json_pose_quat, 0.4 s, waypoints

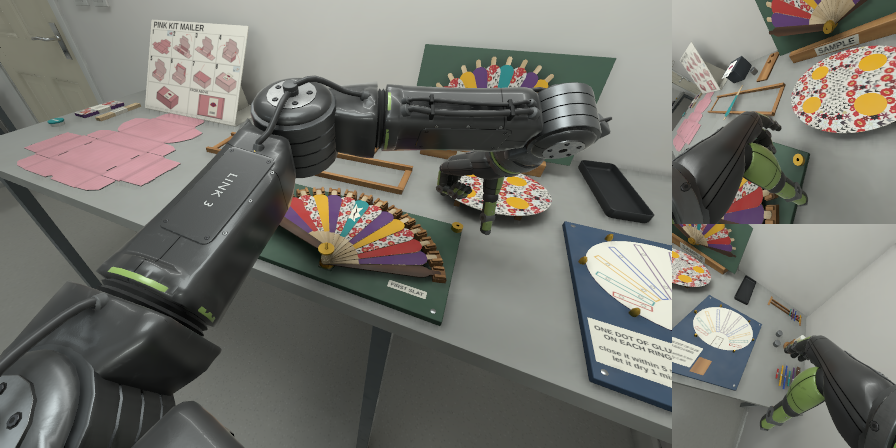R 440 -386 1162, 0 0 -100, 100 0 0, 96, tips 15 -12 123, 21 106 124, 4 106 125, -13 107 122, -28 104 102. L 579 113 926, 0 0 -100, -58 -82 0, 71, tips 15 12 123, 15 -105 124, 6 -44 77, -10 -40 66, -22 -39 60. Base. Head 35 40. Camera 92 47 1250, 63 45 -64, 58 -82 0
{"right": {"position": [0.440, -0.386, 1.162], "rotation": [0.002, -0.707, -0.707, 0.000], "gripper": 0.096, "thumb": [0.015, -0.012, 0.123], "index": [0.021, 0.106, 0.124], "middle": [0.004, 0.106, 0.125], "ring": [-0.013, 0.107, 0.122], "little": [-0.028, 0.104, 0.102]}, "left": {"position": [0.579, 0.113, 0.926], "rotation": [0.000, -0.953, 0.304, 0.001], "gripper": 0.071, "thumb": [0.015, 0.012, 0.123], "index": [0.015, -0.105, 0.124], "middle": [0.006, -0.044, 0.077], "ring": [-0.010, -0.040, 0.066], "little": [-0.022, -0.039, 0.060]}, "base": [0.000, 0.000, 0.000], "head": [0.616, 0.693]}

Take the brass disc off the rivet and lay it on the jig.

{"right": {"position": [0.441, -0.387, 1.162], "rotation": [0.001, -0.707, -0.707, 0.000]}, "left": {"position": [0.575, 0.116, 0.934], "rotation": [0.001, -0.950, 0.312, 0.002], "index": [0.015, -0.105, 0.123], "middle": [0.006, -0.044, 0.074]}}
